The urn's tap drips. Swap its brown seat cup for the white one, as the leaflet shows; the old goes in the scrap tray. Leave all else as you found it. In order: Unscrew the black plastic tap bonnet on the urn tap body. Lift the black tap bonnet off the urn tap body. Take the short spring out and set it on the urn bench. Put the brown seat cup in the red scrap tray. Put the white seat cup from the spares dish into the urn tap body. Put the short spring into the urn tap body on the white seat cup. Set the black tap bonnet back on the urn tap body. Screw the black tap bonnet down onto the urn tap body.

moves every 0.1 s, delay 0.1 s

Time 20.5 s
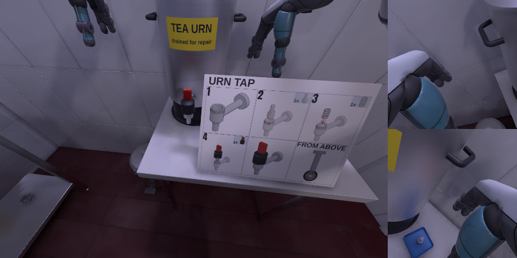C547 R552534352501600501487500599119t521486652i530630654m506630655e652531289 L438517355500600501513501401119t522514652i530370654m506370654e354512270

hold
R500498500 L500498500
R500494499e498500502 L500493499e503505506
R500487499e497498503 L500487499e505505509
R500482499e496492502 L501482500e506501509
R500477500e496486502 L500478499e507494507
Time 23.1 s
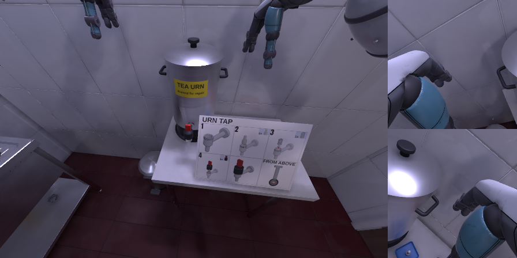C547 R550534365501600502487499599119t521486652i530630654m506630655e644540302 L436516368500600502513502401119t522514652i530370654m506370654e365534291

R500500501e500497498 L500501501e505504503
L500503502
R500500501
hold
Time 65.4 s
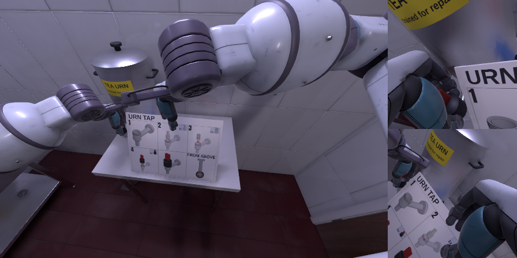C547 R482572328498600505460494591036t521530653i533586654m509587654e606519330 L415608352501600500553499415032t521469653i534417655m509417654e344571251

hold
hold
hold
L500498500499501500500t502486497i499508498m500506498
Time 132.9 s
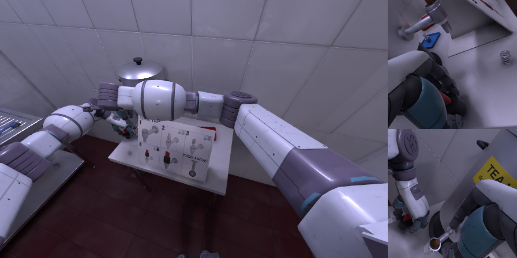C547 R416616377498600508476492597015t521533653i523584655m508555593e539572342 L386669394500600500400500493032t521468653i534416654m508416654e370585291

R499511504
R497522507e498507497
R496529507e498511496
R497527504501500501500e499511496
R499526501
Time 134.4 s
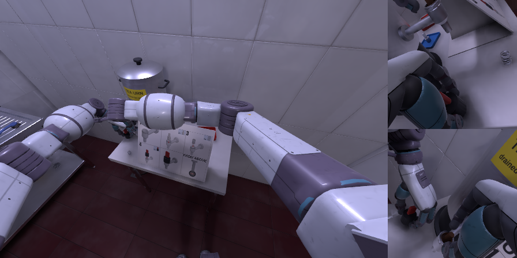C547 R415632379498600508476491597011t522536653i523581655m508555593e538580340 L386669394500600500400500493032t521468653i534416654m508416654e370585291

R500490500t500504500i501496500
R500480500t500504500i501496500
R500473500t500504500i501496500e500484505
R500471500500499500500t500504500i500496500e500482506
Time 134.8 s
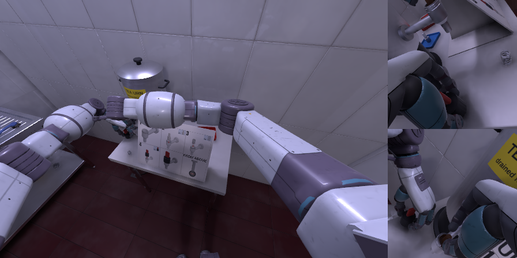C547 R415626379497600509476491597004t522541653i524576655m508555593e538577341 L386669394500600500400500493032t521468653i534416654m508416654e370585291

R500460501500496500500t500504500i500496500e502478507
R501450500500494500500t500504500i500496500e505475508
R508440501500493500500t499504500i500496500e512470509 Lt501480495m500509497
R518441501500491500500t499504500i500496500e522470509
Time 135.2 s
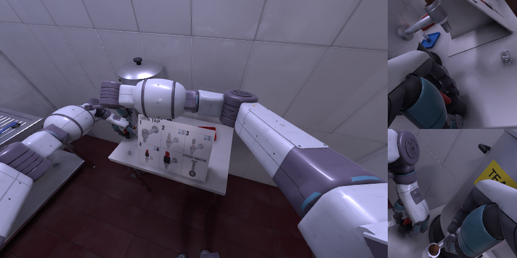C547 R415612379497600509472491596000t522545653i524572655m508555593e539570343 L386669394500600500400500493032t521468653i534416654m508416654e370585291

R536452502500490500500t500504500i501496500e541477508
R552467503500490500500t500504500i500495500e558486504
R565485504499491500500t500501500i500499500e569497499
R569494504499492500500t501506498i501494498m500499498e573501494
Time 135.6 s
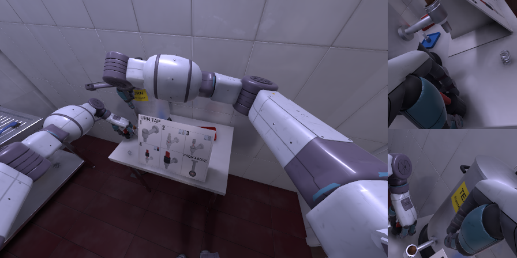C547 R428593380496600509460490591000t521549653i525568655m508555593e554560346 L386669394500600500400500493032t521469653i534416654m509416654e371585291

R569501503499492500500t501510497i502490497m500499496e573503489
R568503503500492500500t501509497i502492497e573503484
R567508505500492500500t500504499i500496499m500500496e571504480
R566517508499492499500t500503499i500497499m500500496e567507475
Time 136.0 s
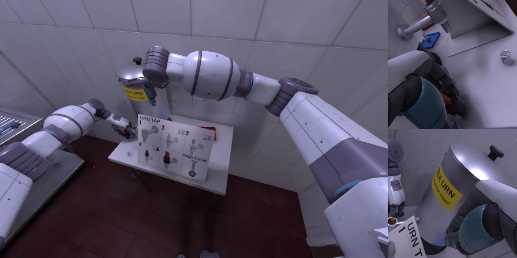C547 R454591381495600509450490586000t522551653i525566655m508554590e583561342 L386669394500600500400500493032t521469653i534416654m509416654e370585291

R562529512499492499500i500497499m500500496e561511473
R556535515500492500500e554511472
R550545516499492500500i501497499e546515472
R546548518499493500500t500503499e538515473
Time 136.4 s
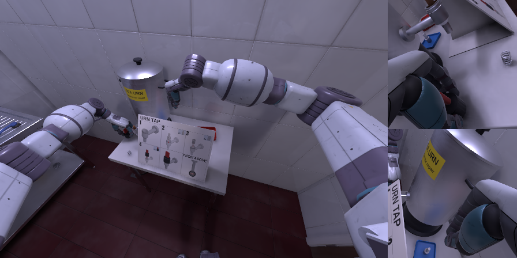C547 R479601385495600508440491580000t521550653i525567655m508554585e608564332 L385669394500600500400500493032t521469653i534416654m509416654e370585291

R544547519500493500500e533512475
R544550518500493500500e529511476
R544551517500492500500i500497499e526511478
R544547518501492500500e522509480
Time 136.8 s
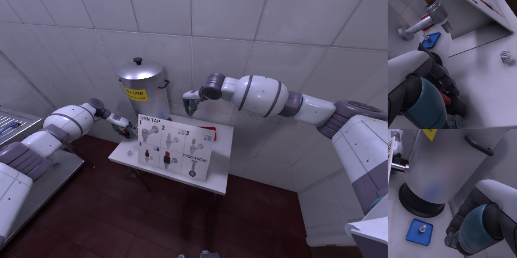C547 R499623393494600506431492572000t521550653i525567655m508554585e625570320 L386669394500600500400500493032t521469653i534416654m509416654e370585291

R544549518500493500500e518509482
R542550517500494501500e514509485
R537548516501494501500
R531546512501494500500
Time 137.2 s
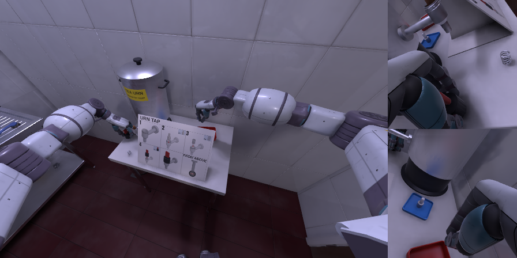C547 R516642400493600506424491565000t521550653i525567655m508554585e631574314 L386669394500600500400500493032t521469653i534416654m509416654e370585291

R520538508500495500500i501498500
R510527504500496500500t500502499
R502515501
Ri500497499
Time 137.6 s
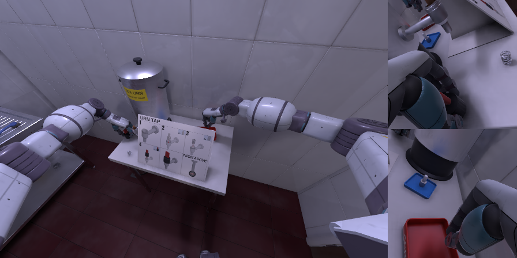C547 R523655403492600505420491560000t521550653i525567656m508554585e630577313 L386669394500600500400500493032t521469653i534416654m509416654e370585291

hold
hold
hold
R491491496500501500500t500501499i500500499m500500501
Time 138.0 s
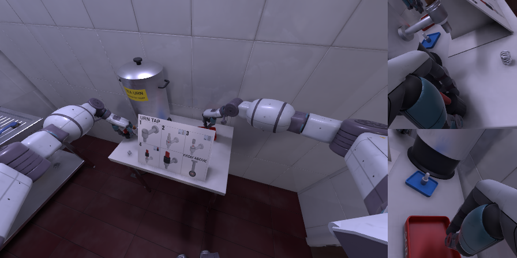C547 R524657403493600505420491559000t521549653i525566655m508554585e630578313 L386669394500600500400500493032t521469653i534416654m509416654e370585291

R481480493500503500500t500493500i499507500m500500504
R470467488500506500500t500485500i498517501m500500507
R463460485500507499500t500483500i498517500m500500507e492491510
R458454483500508499500t500489500m500500503e488491514
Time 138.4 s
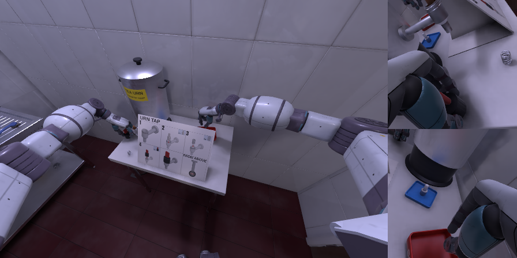C547 R513646398493600506424491565010t521537653i523580655m508554592e628576315 L386669394500600500400500493032t521469653i534416654m509416654e370585291

R456452483500508500500m500501501e485492516
R456453481499508500500e481494518
R456452482499508500500e477493520
R456450482500508500500e473491522
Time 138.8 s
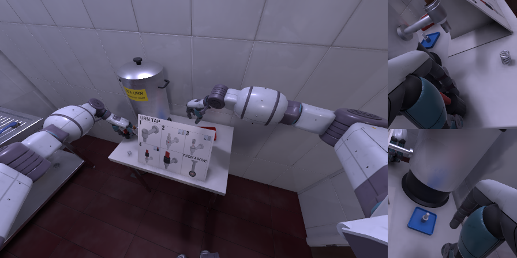C547 R498629392494600506431491572017t521532653i523585655m508555592e624574320 L386669394500600500400500493032t521469653i534416654m509416654e370585291

R455453481500509500500e469491524
R453454482500509500500e463490526
R451457483499508500500e456489527
R446464486499508499500e448490528
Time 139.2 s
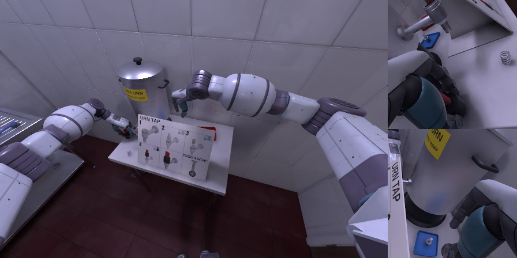C547 R477608384494600507442491581017t521532653i523585655m508555593e607569332 L386669394500600500400500493032t521469653i534416654m509416654e370585291

R440474488500509499500e439492528
R435484491500509500500e433496526
R433491495500509500500e430498521
R433498496500508500500e427500516
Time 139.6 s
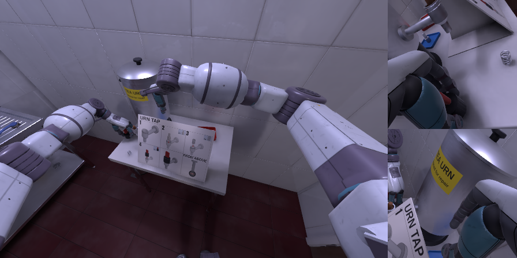C547 R456600381495600507451491587017t521532653i523585655m508555593e588567340 L386669394500600500400500493032t521469653i534416654m509416654e370585291

R433501497500508499500e426499512
R433506497500509500500e426501507
R436513497500510500500t501501500e428504501
R447529497501510500500e440512495
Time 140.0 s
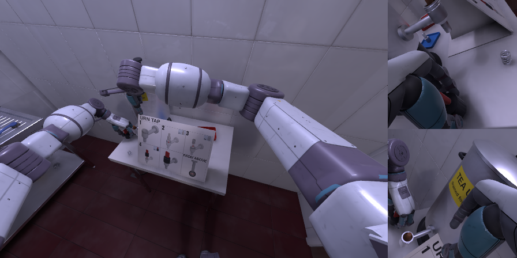C547 R429601379497600507462492592017t521532653i523585655m508555593e558567345 L386669394500600500400500493032t521469653i534416654m509416654e370585291

R461545498501510500500e454521491
R480552499501509500500e473526490
R493546500501506500500e488524492
R501536501501503500500e498518494
